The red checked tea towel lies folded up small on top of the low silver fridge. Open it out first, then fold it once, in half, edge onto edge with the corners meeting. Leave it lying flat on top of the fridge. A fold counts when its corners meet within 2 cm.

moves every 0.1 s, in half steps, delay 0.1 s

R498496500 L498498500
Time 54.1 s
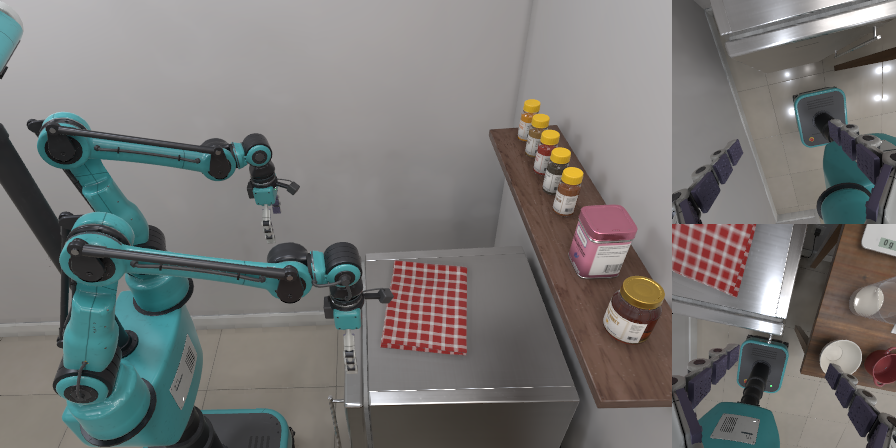C540 R488726413500600500497500400116e387632401 L436723513500600500497500400116e341624482

R498502500 L498502500
R498518500e504520500 L498516500e504518502
R498534498e504538500 L498534498e504536500
R498544498e502550500 L498544498e502550500
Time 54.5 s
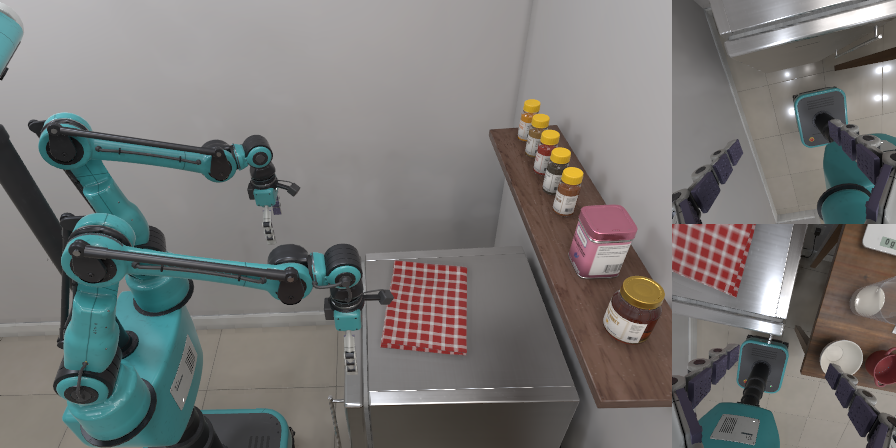C540 R488729413500600500497500400116e387633401 L436725514500600500497500400116e341625483

R498538498e500548500 L498540498e500548500
R496524500e500534500 L496524500e500532500
R496510500
hold
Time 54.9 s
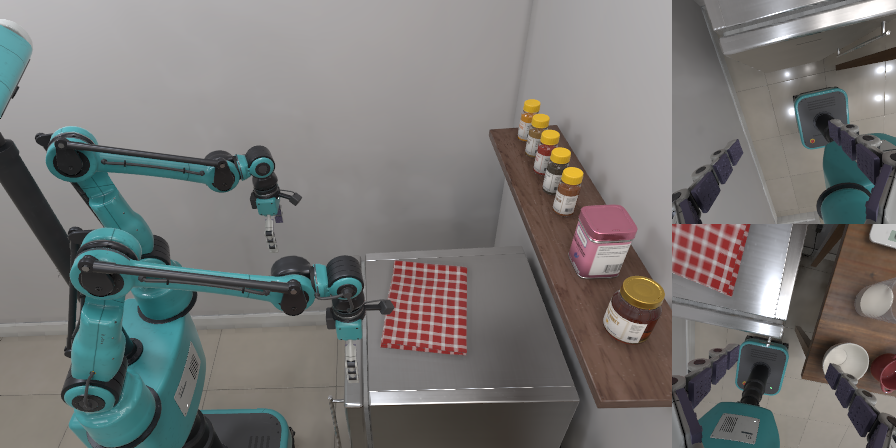C540 R488735413500600500497500400116e387641401 L436732513500600500497500400116e341633482

hold
hold
hold
R498498500500502500492 L505500494500502500492
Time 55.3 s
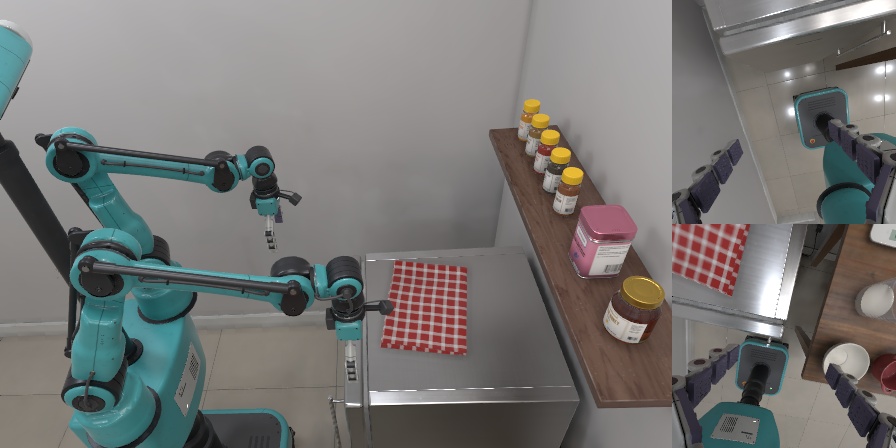C540 R488735413500600500497500400116e387641401 L436732514500600500497500400116e341633482

R500506500500512500500 L530516477500512500500
R504518502500522500484 L563532456500522500484
R508526503500530500500 L586544440500530500500
R508528505500534500492 L595548435500534500492
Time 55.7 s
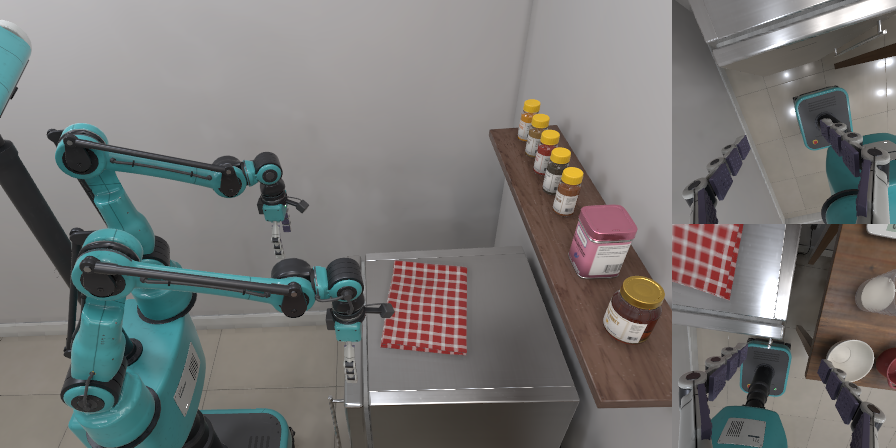C540 R488738413500600500489500401100e388642401 L443736509500600500489500401100e346633485

R506526505500534500500 L593548433500534498500
R502524504500534500492 L593548435498534498492
R504524502500534498500 L593548435498534498500
R506526503500534498492 L593548435498534500491
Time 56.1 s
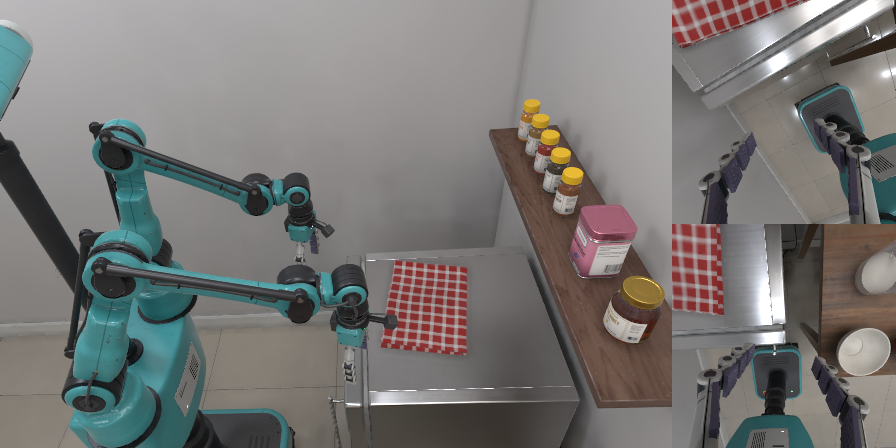C540 R490743414500600500468500405085e391643402 L460745497500600500468500405084e365634488

R506526505500532500500 L593548435498534498500
R506526505500532500491 L593546435498534498492
R504526504500532500500 L593546435500534498500
R506526505500534500492 L593546435500534500492
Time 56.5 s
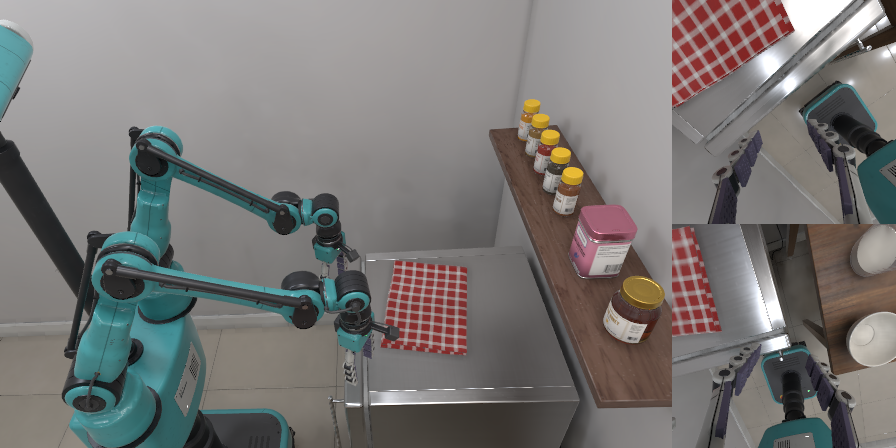C540 R491748415500600500449500414068e394645403 L478755486500600500449500414068e385639486

R506524505500534500500 L593548435500532498500
R506526505500534500492 L593548435498532498492
R504526504500532500500 L593548435498534498500
R504526502500532500492 L593548435498534498492
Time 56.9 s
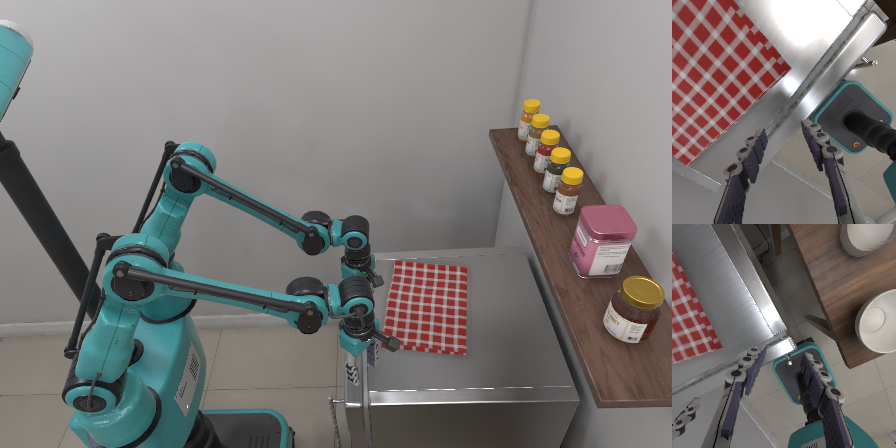C540 R492754415500600500432500427052e397647403 L495764474500600500432500427052e402649482

R506526503500534500500 L593548435498534498500
R506524505500532500500 L586544438500530498500
R504514504500522500500 L558528457500522498500
R500504502 L526512480
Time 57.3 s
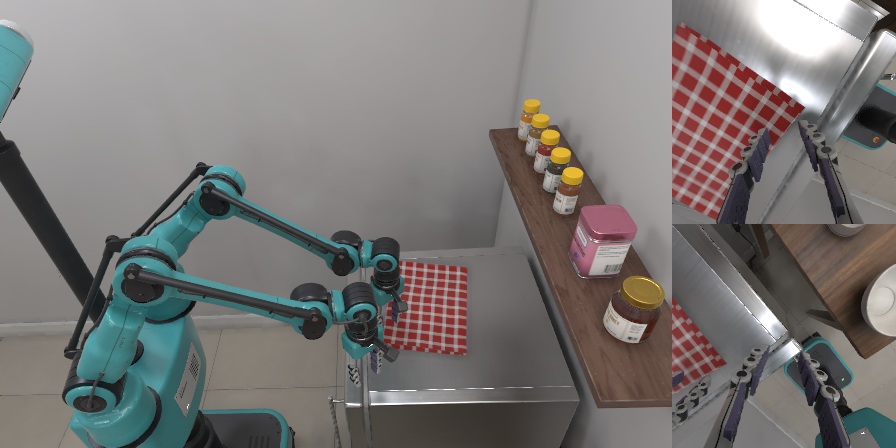C540 R494759416500600500418499442045e400649404 L512773462500600500418500442044e417662477

hold
hold
L498496502
hold
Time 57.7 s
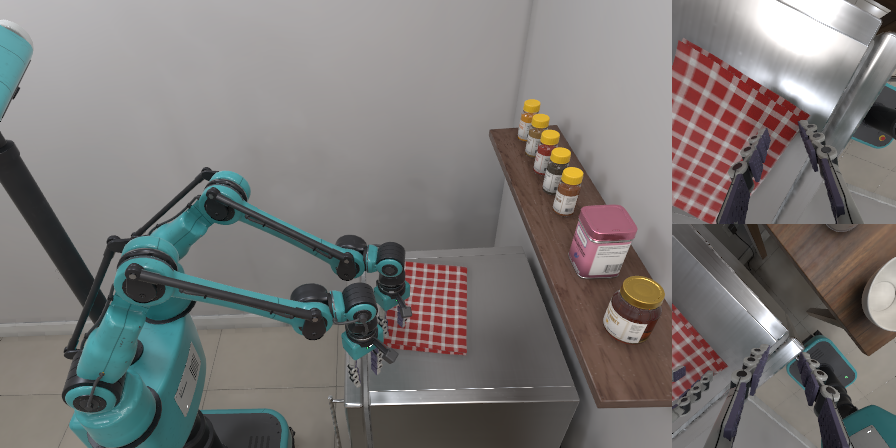C540 R494759416500600500417500444045e401649404 L513774461500600500417500445044e420665475

hold
R498496500 L498494500
R496494500 L498492502
hold
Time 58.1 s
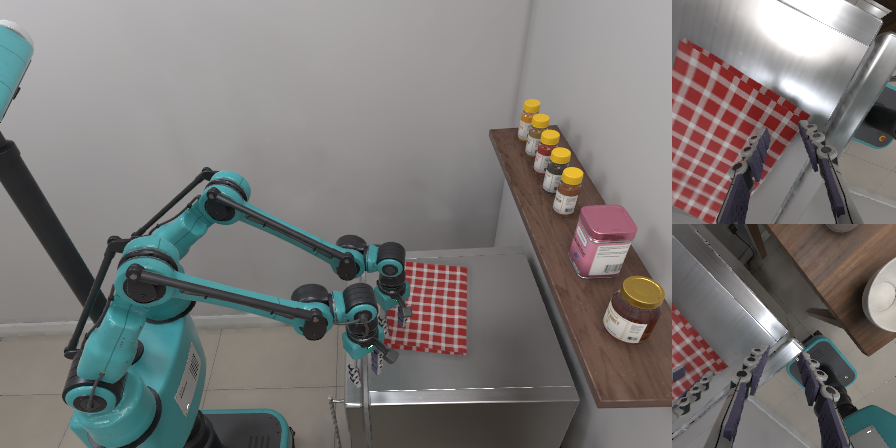C540 R494759416500600500417499444045e401649404 L514774461500600500417500444044e420665476

hold
hold
L494520503
L487540505
L489542505
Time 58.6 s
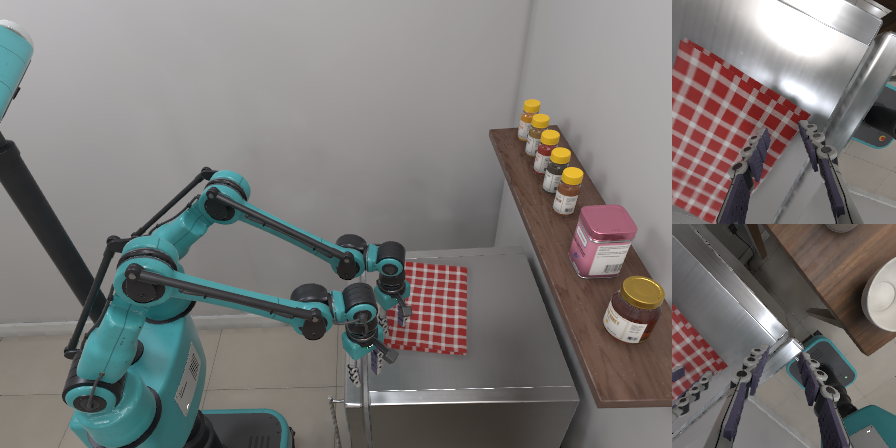C540 R494759416500600500417499444045e401649404 L513774462500600500417500444044e420665476

L494528503
L498514502
L498510500
L498506500
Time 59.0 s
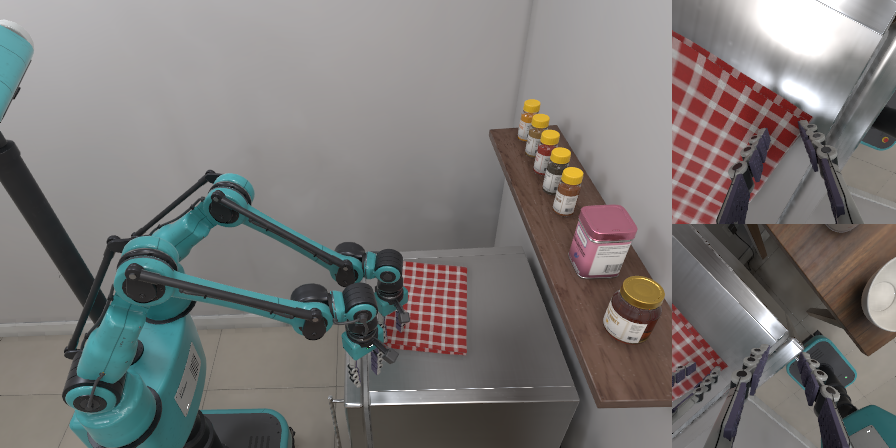C540 R494759416500600500417499444045e401649404 L512781462501600500417500444044e421668476

hold
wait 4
L496496500
hold
hold
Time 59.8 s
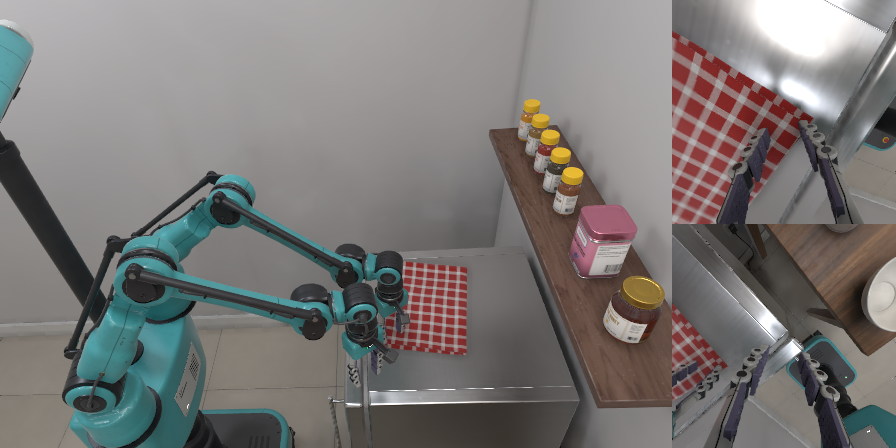C540 R494759416500600500417499444045e401649404 L512782462500600500417500444044e422668476

hold
L498500498
L498502500
hold
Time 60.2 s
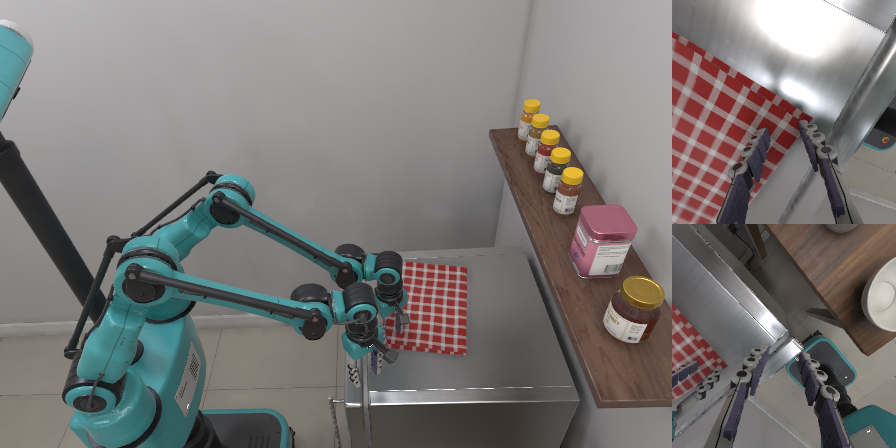C540 R494759416500600500417499444045e401649404 L512782462500600500417500444044e422668476

hold
hold
L500498500
L502498500500500500490
L502498502
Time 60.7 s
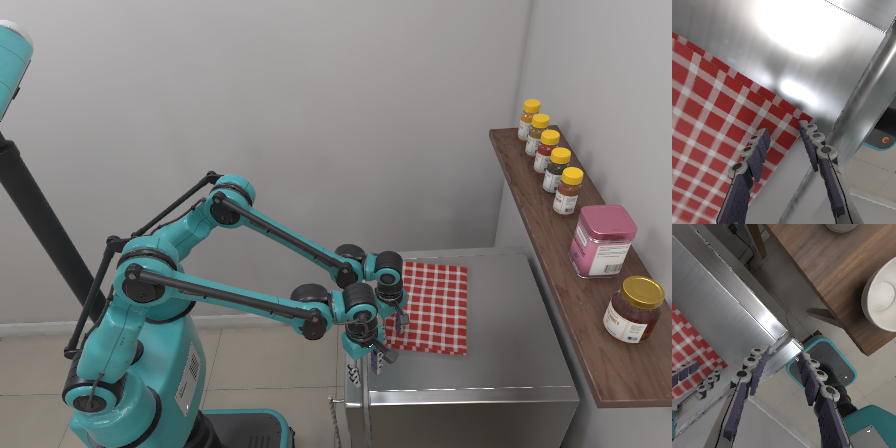C540 R494759416500600500417499444045e401649404 L512782462500600500417500444044e422668476

L502498502500500500490
L502498502500500500490
L502498502500500500490
L502498504500500500490
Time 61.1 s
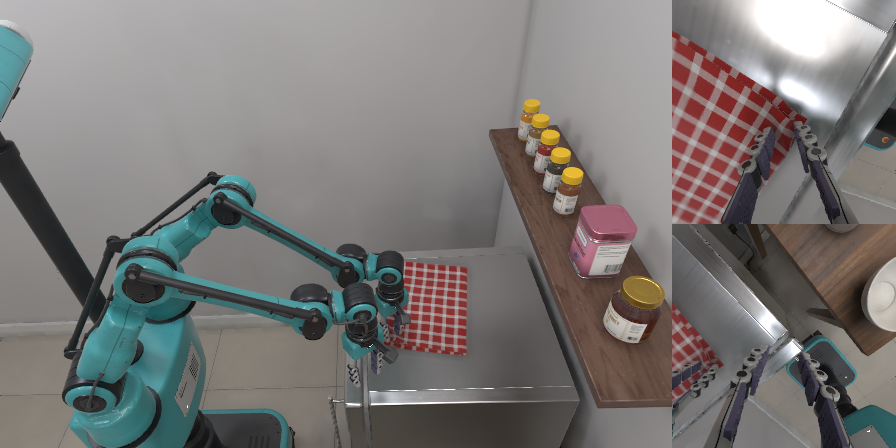C540 R494759416500600500417499444045e401649404 L513782462500600500417500444026e422669476

L502498504500500500490
L502498502500500500490
L502498502500500500493
L502498502
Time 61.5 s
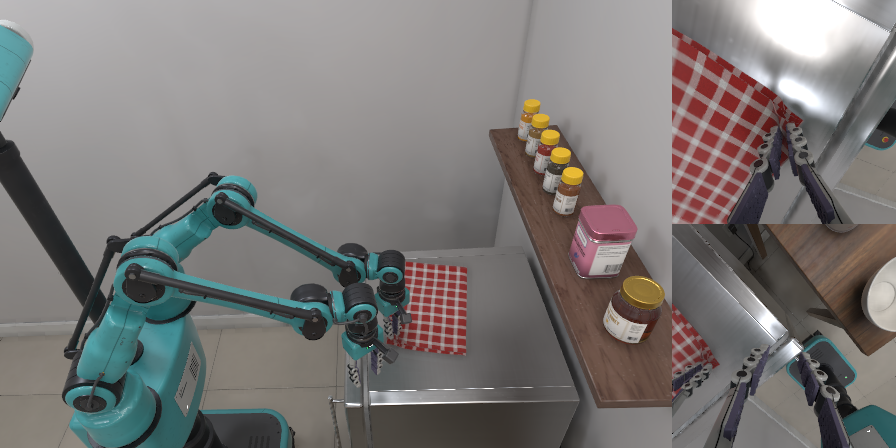C540 R494759416500600500417499444045e401649404 L513783463500600500417500444007e423669476

L502496502500500498495
L502496502
L502496502
L502494502
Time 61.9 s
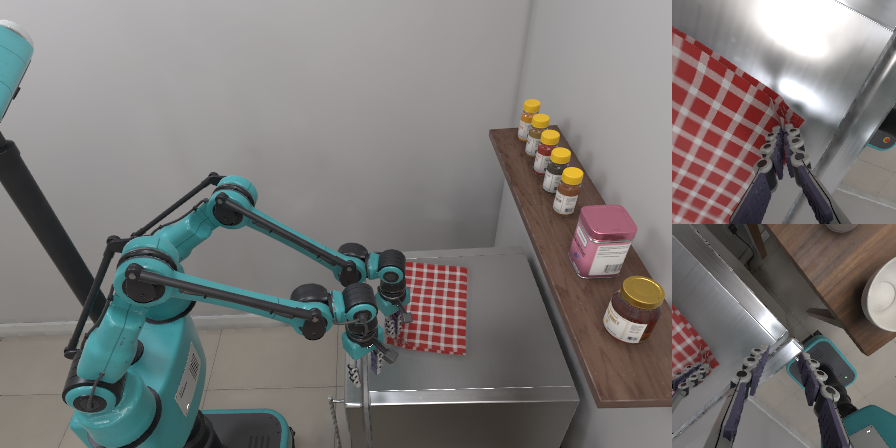C540 R494759416500600500417499444045e401649404 L514782463500600500417500444002e423669476

L504488504
L509468507
L513450511
L509456509
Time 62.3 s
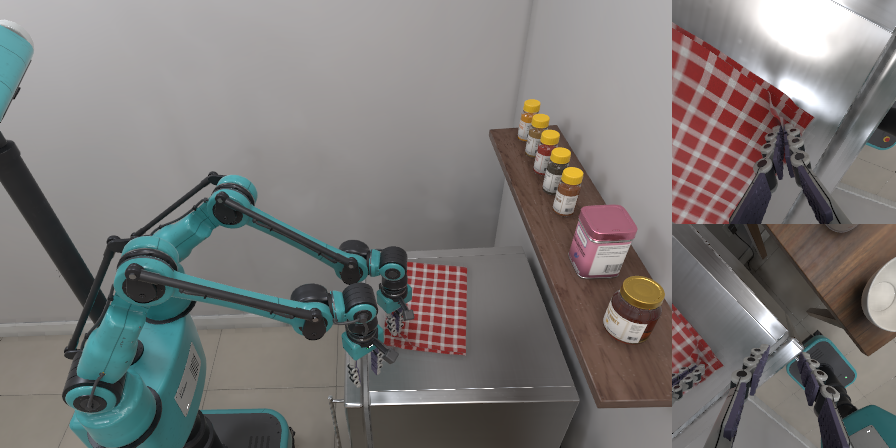C540 R494759416500600500417499444045e400649404 L516779464500600500417500445002e423669477

L504474504
hold
L500496500
hold
R499500506 L502494504498500500500
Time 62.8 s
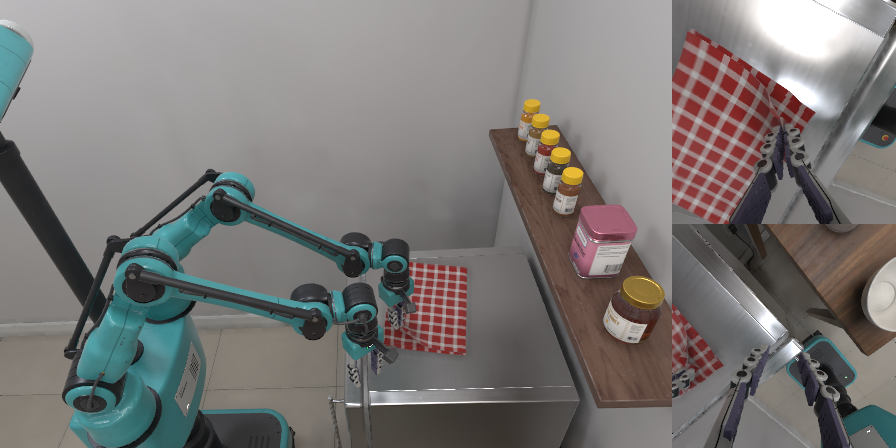C540 R494759416500600500417499444045e400649404 L517775465500600500417500444002e422668477

R505514535 L516482526488500495500
R510532567 L531470549475500492500
R517542594 L542466566469500491500
R522542605 L545468573469500493500
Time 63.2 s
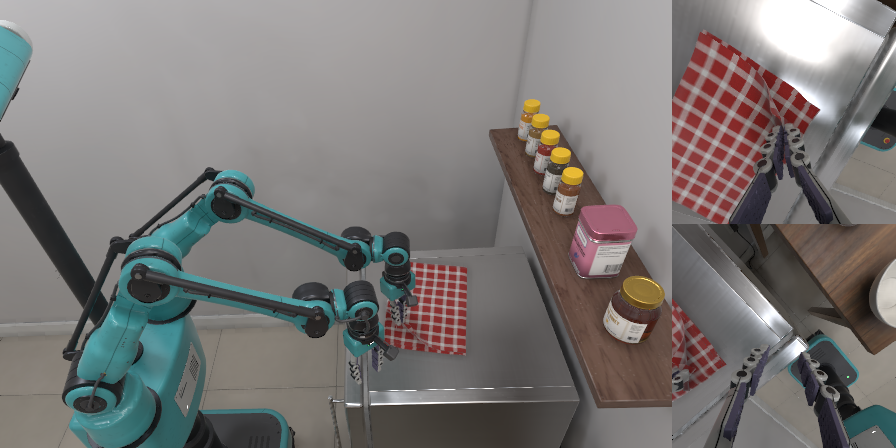C540 R495762421500600500417500444045e403651406 L519773469503600493417499445002e422667481

R530538605 L544472569472500495500
R536534602 L542476564474500497500
R543530601502500498500 L540480560476500498500
R549526599 L539482558480500498500
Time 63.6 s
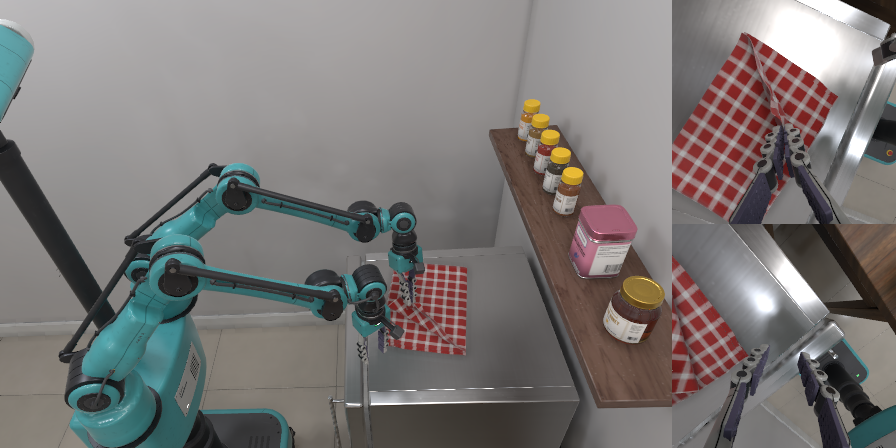C540 R500769440499600499417499444045e410659415 L528768481505597475417491446002e424671491

R555522598 L535486556484500498500
R554516590 L529490549486500499500
R536510560 L519494532
R517502528
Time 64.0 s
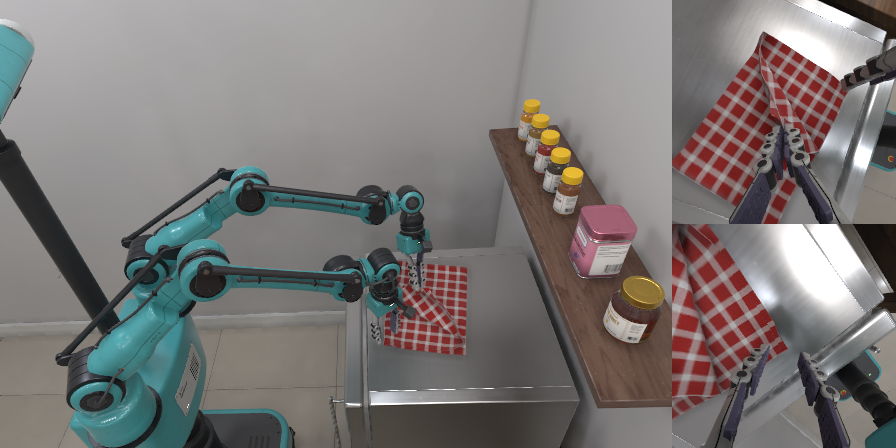C540 R509774458500600499417499444045e418671423 L534766492506593464416485447002e429679498

hold
hold
hold
hold
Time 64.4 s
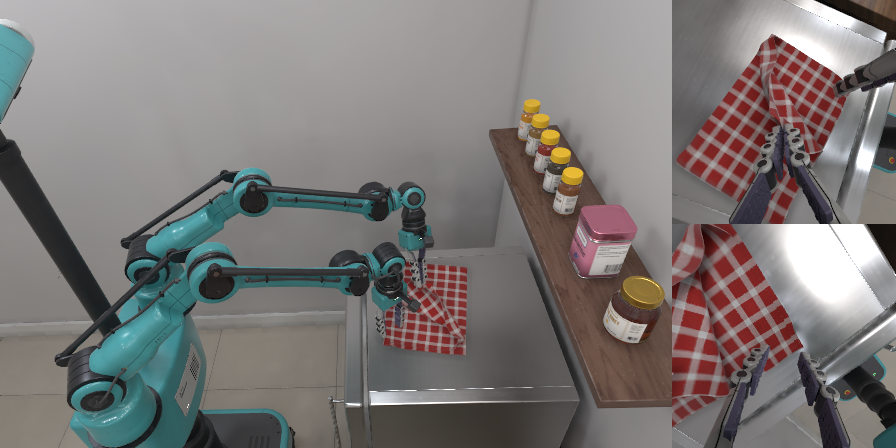C540 R512775462500600500417500444045e419675425 L535766494506593463416485447002e429681500

hold
hold
hold
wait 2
R514518501
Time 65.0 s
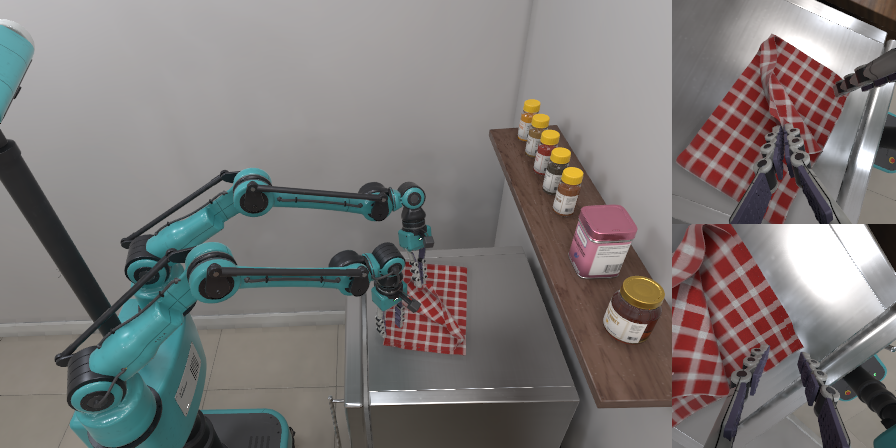C540 R512775462500600500417500444045e419674425 L536766494506593463416484447002e429681500

R528538503
R528540503 L500496498
R514526501
R500514500
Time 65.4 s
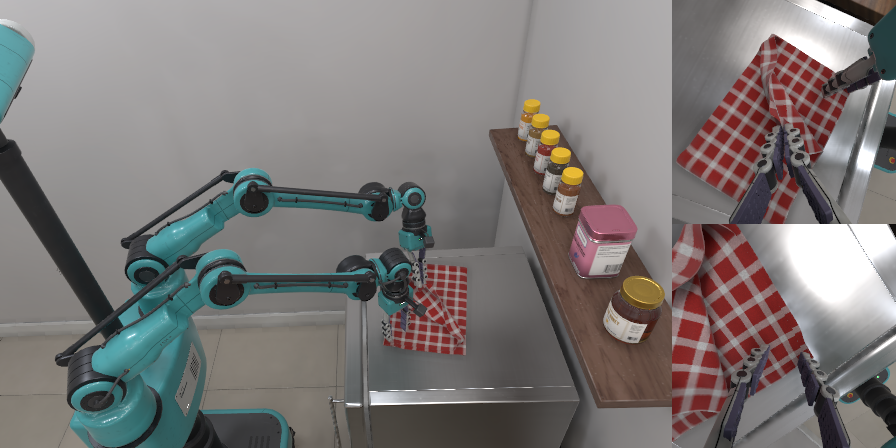C540 R516781463500600500417500444045e423681426 L536766494506593463417484447002e429681500

R496508498
R498506498 L496496498
hold
hold
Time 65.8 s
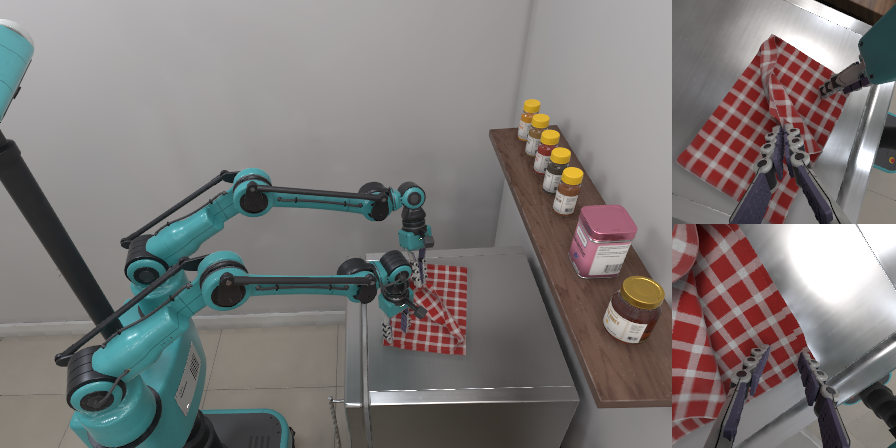C540 R516783463500600500417500444045e423682426 L536766494506593463416485447002e429681500

R498500498
hold
hold
R500500500
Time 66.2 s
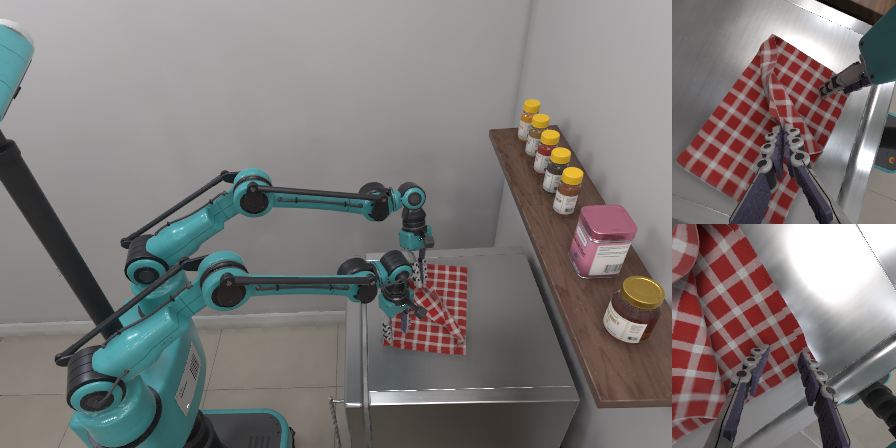C540 R516783463500600500417500444045e423683426 L536766494506593463416484447002e429681500

R500500500500500498490
R502500500
R502500500502500498490
R504500500502500498490
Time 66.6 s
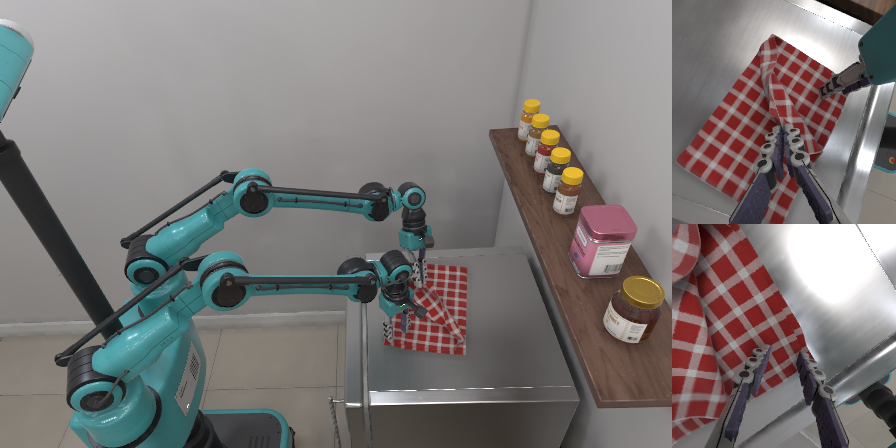C540 R516783463500600500417500444036e423683426 L536766494506593463416484447002e429681500

R504500500502500498490
R504500502500500498490
R502500502500500500490
R502500502500500500490 L498496498
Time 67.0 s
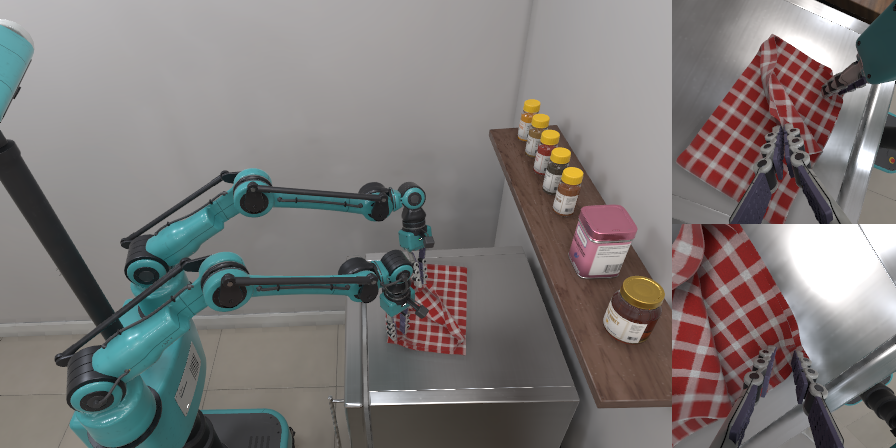C540 R517783463500600500417500444025e424683426 L536766494506593463416484447002e429681500

R502500502500500498490
R504500502502500498490
R502500502502500498492
R502500500500500500492
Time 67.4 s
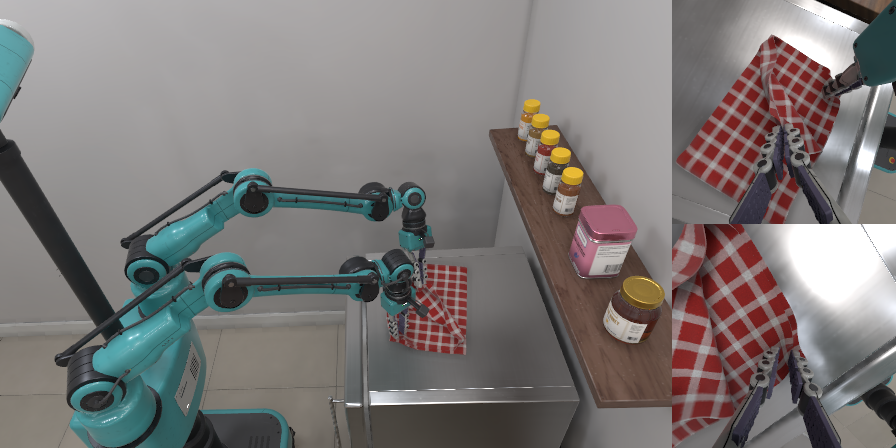C540 R518783464500600500417500444014e424684427 L536766494506593463416484447002e429681500

R502498500500500500500
R502494500500500500495
R504490502
R510468505
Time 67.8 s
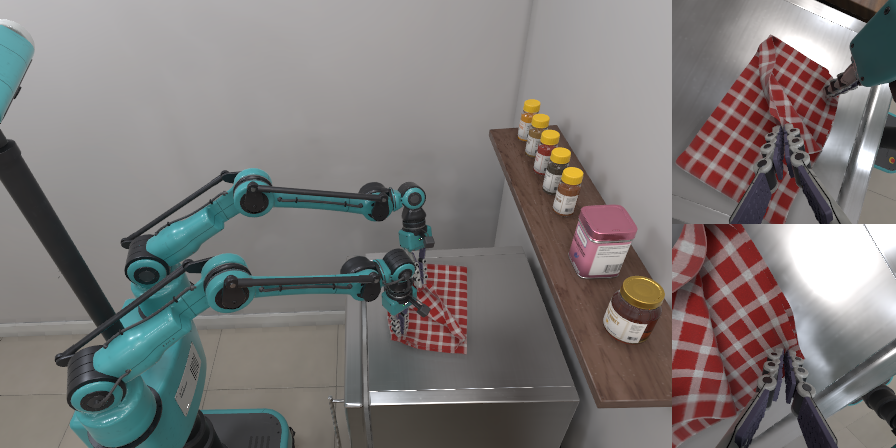C540 R518783464500600500417500444002e424685427 L536766494506593463416484447002e429681500

R513450509
R509454507
hold
hold
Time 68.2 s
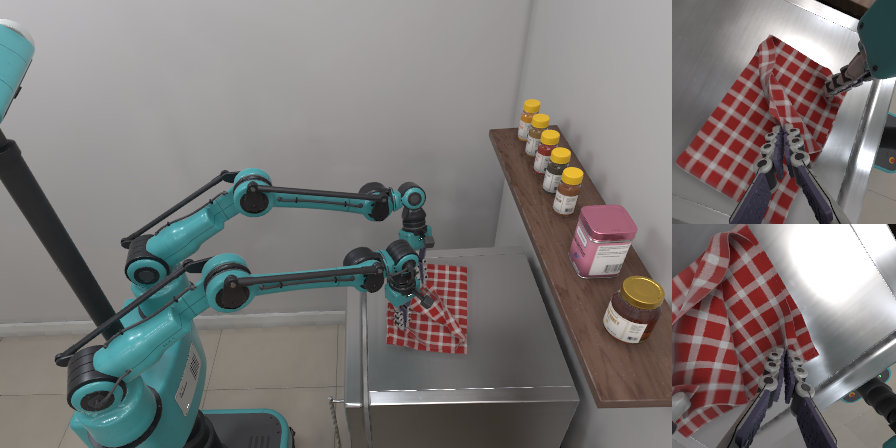C540 R520776466500600500417500444002e424685427 L536766494506593463416484447002e429681500

hold
R498496498
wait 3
R496496498
hold
hold
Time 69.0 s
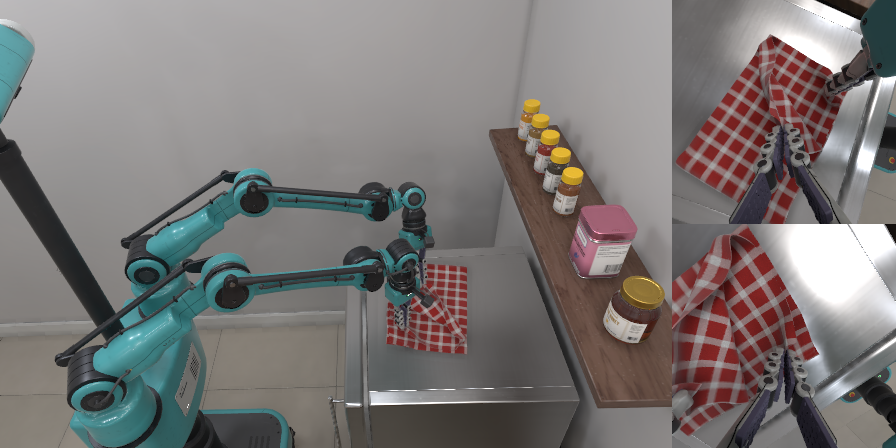C540 R520776466500600500417500444002e424685427 L536766494506593463416484447002e429681500

R498496498
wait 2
R502460482501488490500 L489468513503502486500
R505426468502476480500 L477442526508502475500
R504402460501466474500 L469422533511500467500
R504400460499464474500 L471420531513498465500
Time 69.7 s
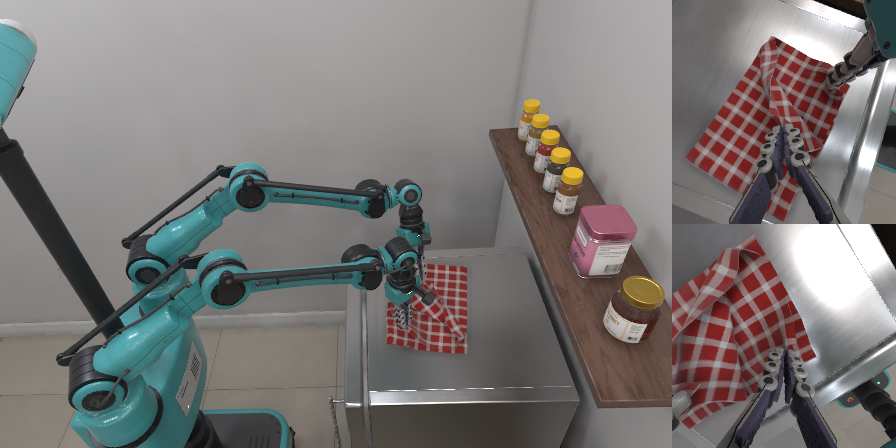C540 R522771464505600501421504439002e422678425 L535762496512593464415491448002e425674500

R510408463499464474500 L481426530515498469500
R511414465496464476500 L489432529515496473500
R511420467496462476500 L492432525514494477500
R509422471494462477500 L494434522512492479500
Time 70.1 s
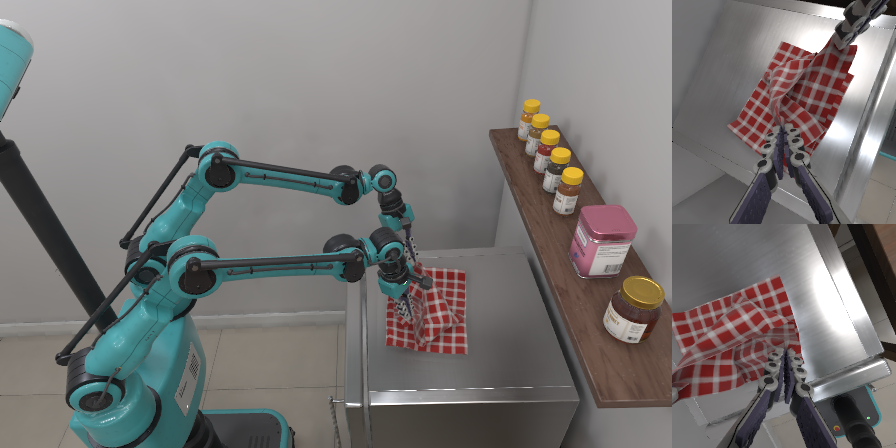C540 R523754457521598503438515423002e413664420 L531749502530591473416512447002e412658499

R507426473494462477500 L496436520512490483500
R509432473492464477500 L498440518511486485500
R510438475492464477500 L500444516513484487500
R510438475490462477500 L501446514511482487500
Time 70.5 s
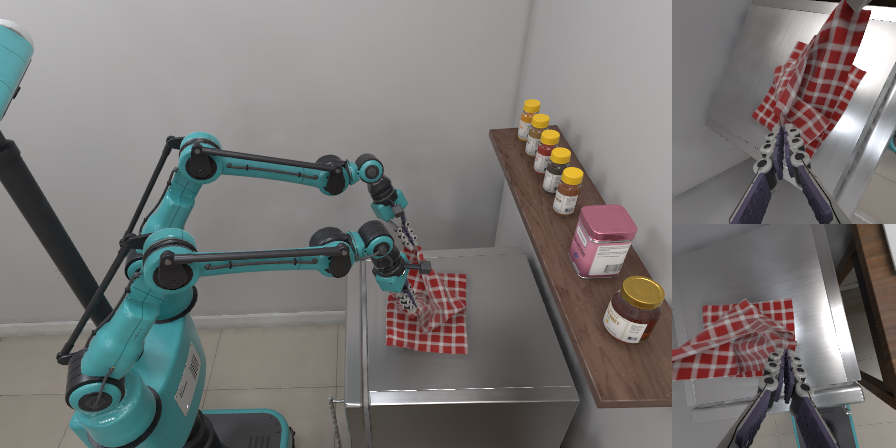C540 R525741452533594506461519410001e405655416 L530738506542589482422525443002e404650497

R508438477490462479500 L503446514511482487500
R508440477490462479500 L503446514509482487500
R508442479488464479500 L503446514509482489500
R510442479486464477500 L503446514509482489500
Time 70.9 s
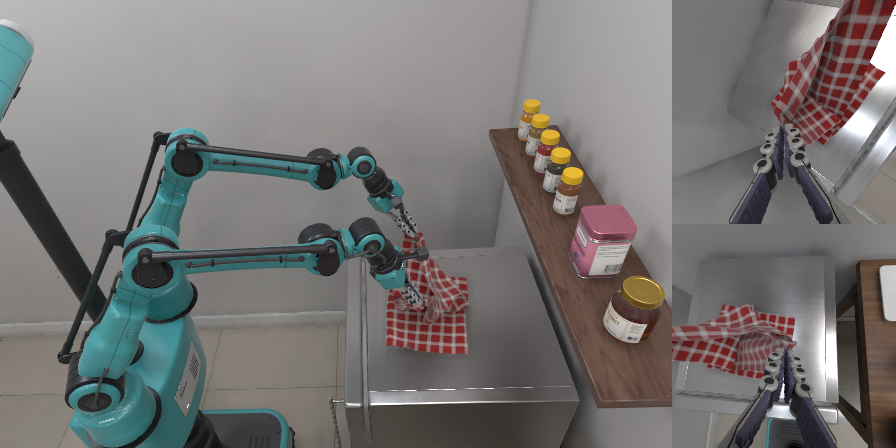C540 R527730448543590510486517403001e399650412 L531729509550586493430535437002e398646495

R510440479486466477500 L505446513509484487500
R510438479486466477500 L505444513508484485500
R508434479484466476500 L505440513508486485500
R508432479482468474500 L505438513508488485500
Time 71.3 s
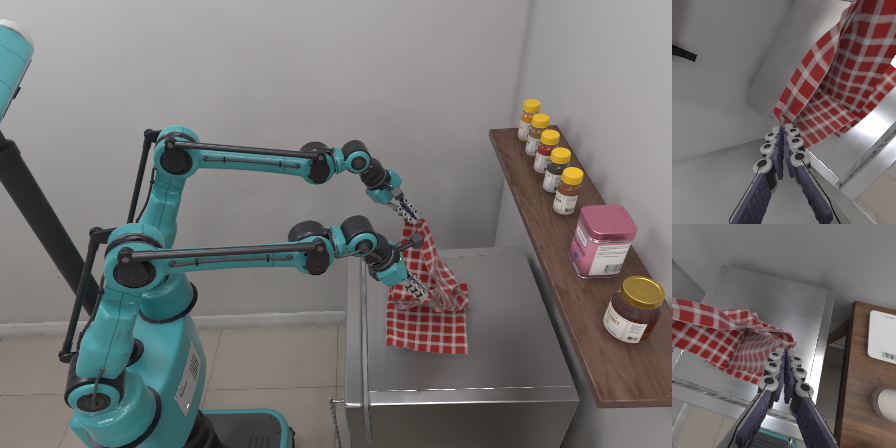C540 R529720445553584513509509401001e394646409 L532720512556583503440543432002e393643493

R510428481483470472500 L505432513508492483500
R510426481481472472500 L505428513508496481500
R512420481479472472500 L507424515508498479500
R512416481479474472500 L511420515508500477500
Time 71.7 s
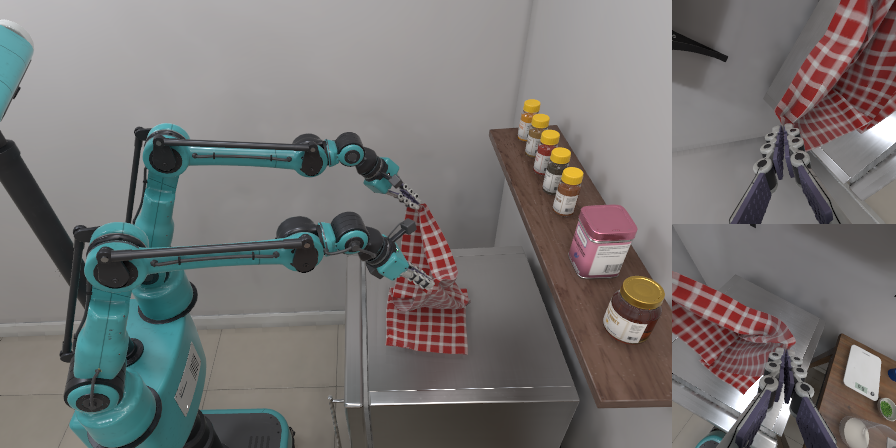C540 R531708441563576515529495404001e388642406 L533708514564576510449552431002e388641492

R514414481479476470500 L513416515508500477500
R512412481479478470500 L515412513508502477500
R512410481477478468500 L515408511508502475500
R512406483475478467500 L515404511509502473500
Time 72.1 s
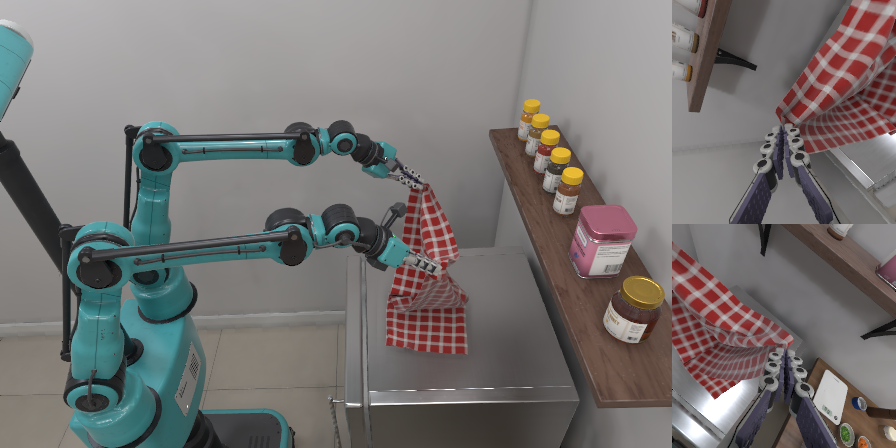C540 R534693438573566516541476412001e383640404 L536694517573567513456561434002e384639491

R510402483475480467500 L513400511509502473500
R508398485475482467500 L509396511509502473500
R503412488479486472500 L505408509508502477500
R499444492 L500442504
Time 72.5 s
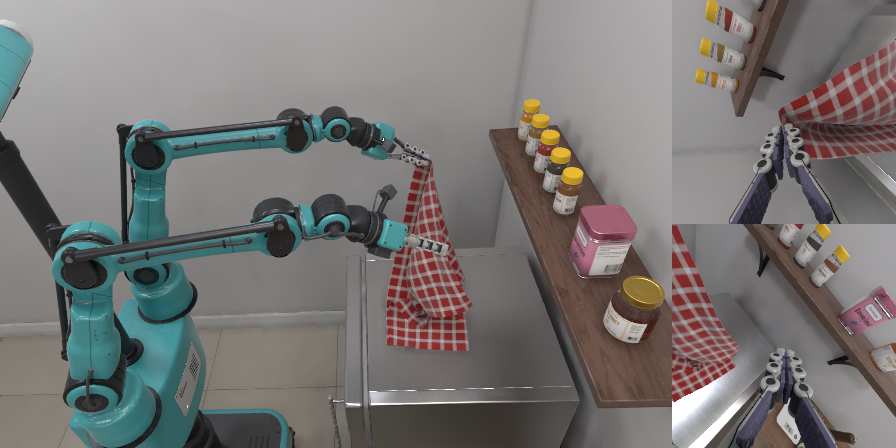C540 R536676435583553517545455423000e378638403 L539677520583554515465571438002e380637491

R498476496 L498474500
hold
hold
hold
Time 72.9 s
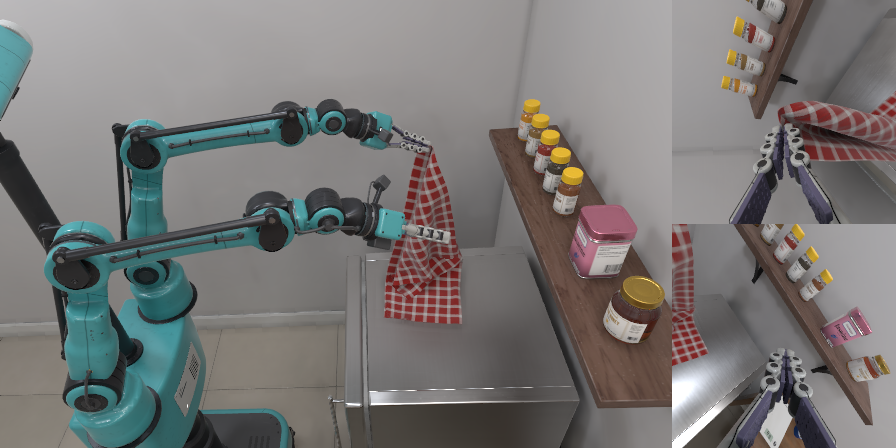C540 R537670435586548517544447427000e376637402 L539670520586548516470574440002e378637491

hold
hold
hold
hold
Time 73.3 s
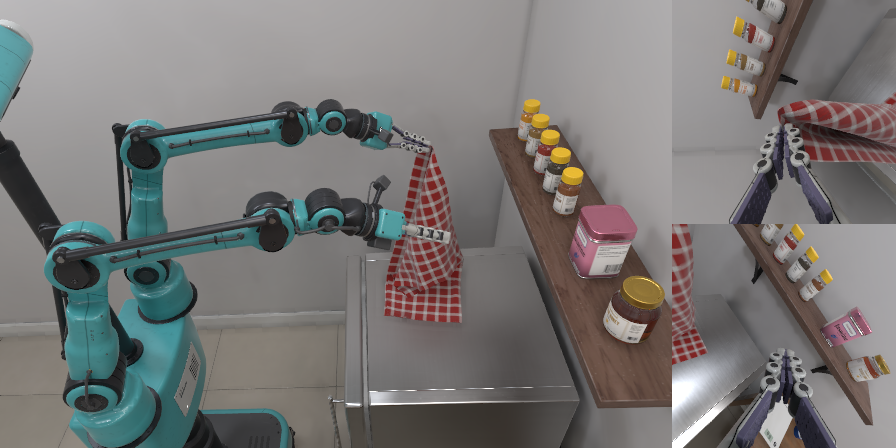C540 R537670435586548517544447427000e376637402 L539670520586548516470574440002e378637491

R498496498
hold
hold
hold
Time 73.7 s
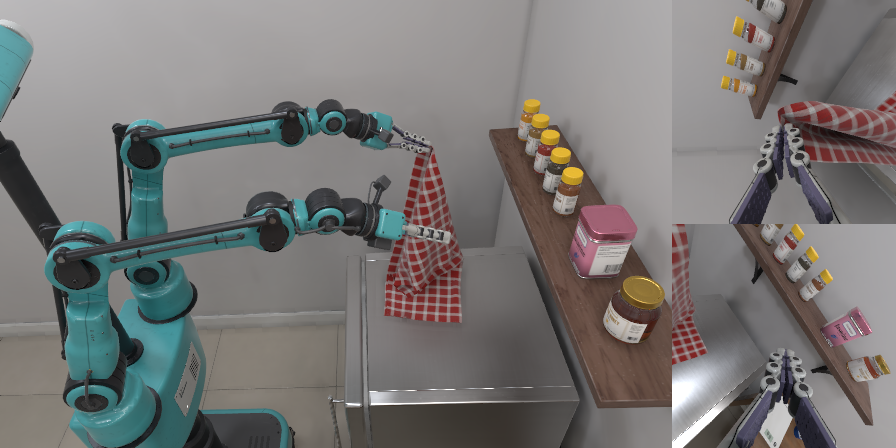C540 R537670435586548517544447427000e376637402 L539670520586548516469574440002e378637491

hold
hold
hold
hold
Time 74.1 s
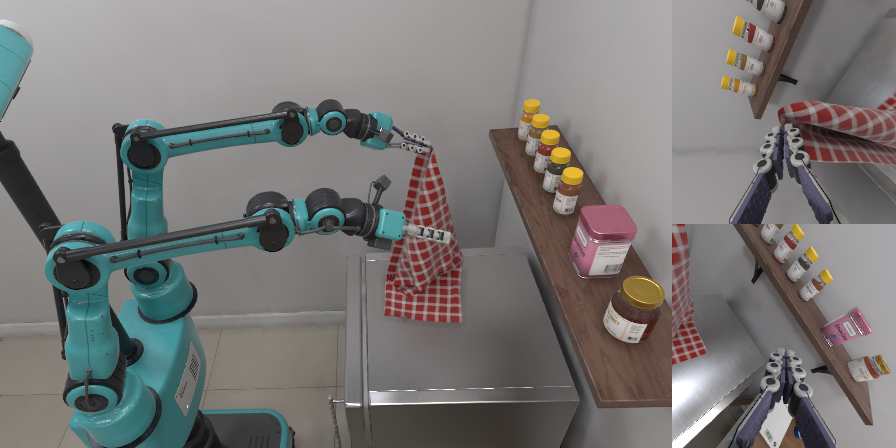C540 R537670435586548517544447427000e376637402 L539670520586548516469574440002e378637491

hold
hold
hold
hold
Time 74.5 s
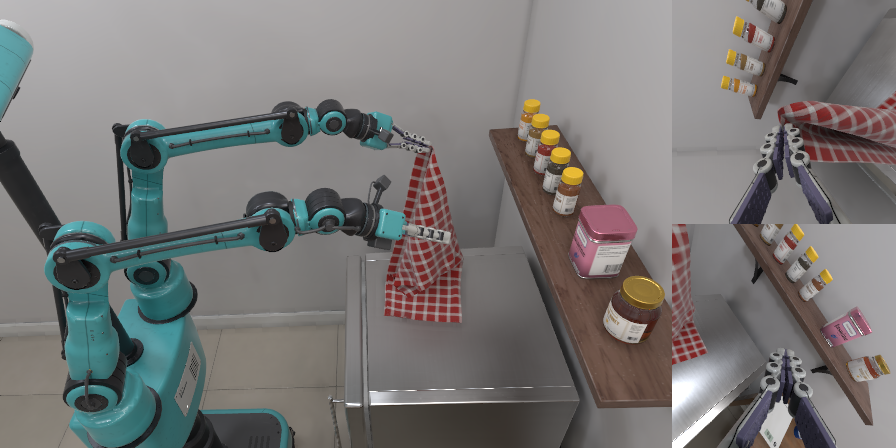C540 R537670435586548517544447427000e376637402 L539670520586548516469574440002e378637491

hold
hold
hold
hold
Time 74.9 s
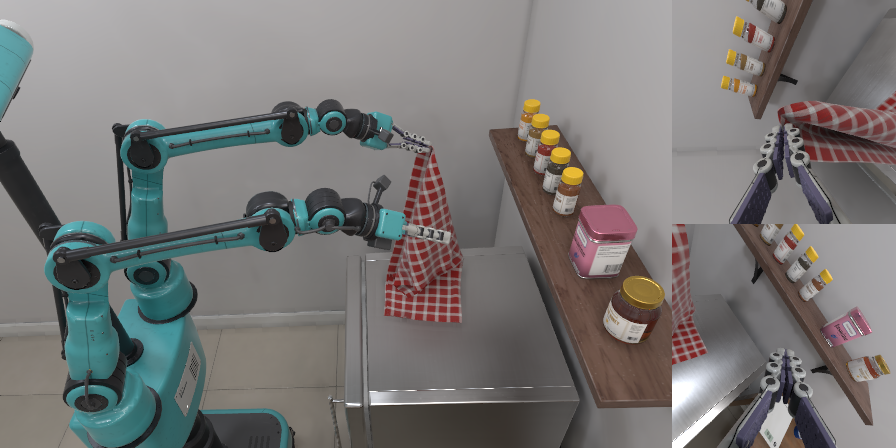C540 R537670435586548517544447427000e376637402 L539670520586548516469574440002e378637491

hold
hold
hold
hold
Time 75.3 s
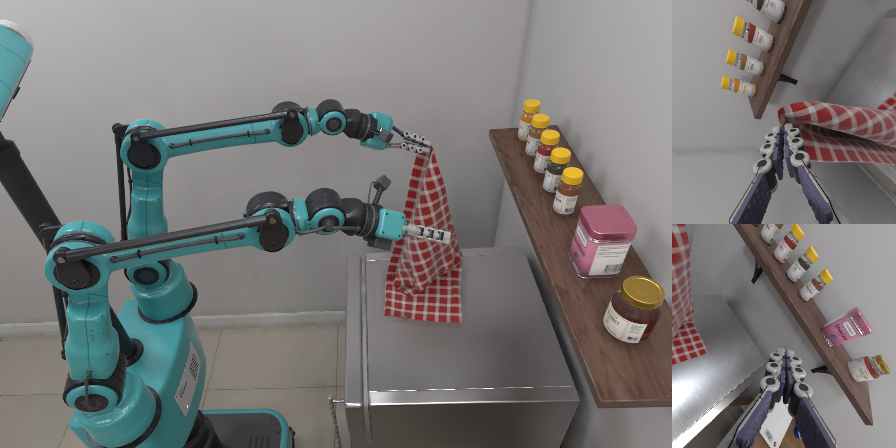C540 R537670435586548517544447427000e376637402 L539670520586548516469574440002e378637491

R469516471505510509510 L489494473500510500500
R439536444510522517513 L481494448500518502500
R415550423514528523500 L473492429500526504500
R411556421516530526519 L467492422498528502500
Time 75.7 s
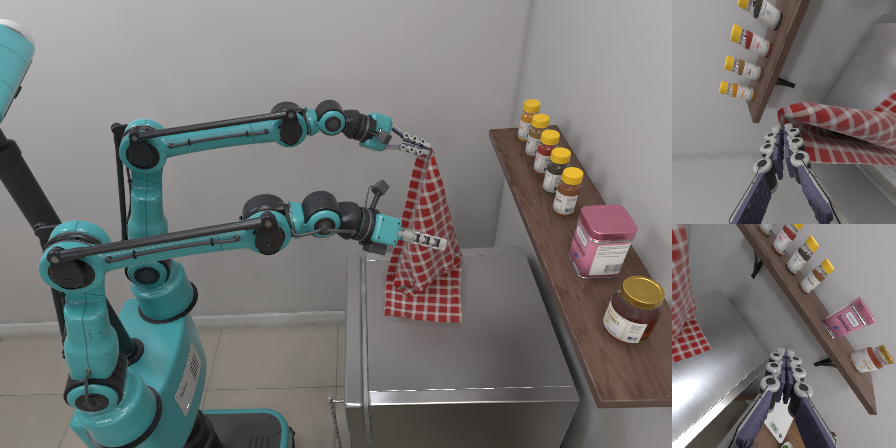C540 R533673431584552514542451424000e373636401 L538670517587549512466574442002e377636490

R415562425513530527500 L469494421498530502500
R416566430513530527506 L472498419498532500500
R416570436513530527500 L470498417500532498500
R413574439513528527505 L466496414500534496500
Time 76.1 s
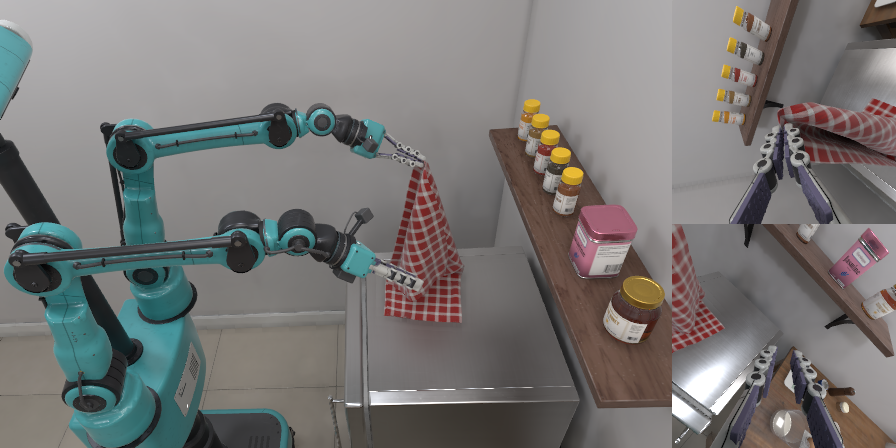C540 R518684417577563505534465413025e362634399 L533670503586550496455573448002e372635489

R413576445513526529500 L464496412500534496500
R416578452513524529504 L464496410501534494500
R420582456513522531500 L466498410501534494500
R421584462515518532503 L466498410501534494500
